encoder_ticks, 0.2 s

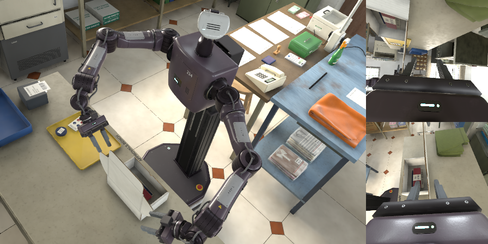R joints 95 20 -96 70 -49 39 -123, 576 78 263, -11 74 -67, 99 15 -1, 36. L joints 73 68 -71 53 -71 51 19, 578 435 226, 41 -76 -50, 88 47 0, 53. Torso joints 729. Base. Camera 930 785 1364, -50 -45 -74, -79 58 18
3130,2281,955,2844,1493,2492,647,36,2875,2822,1239,2651,1235,2630,2266,53,729,0,0,2048

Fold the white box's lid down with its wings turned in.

3130,2282,955,2845,1493,2491,648,36,2870,2826,1245,2659,1237,2628,2270,53,729,0,0,2048
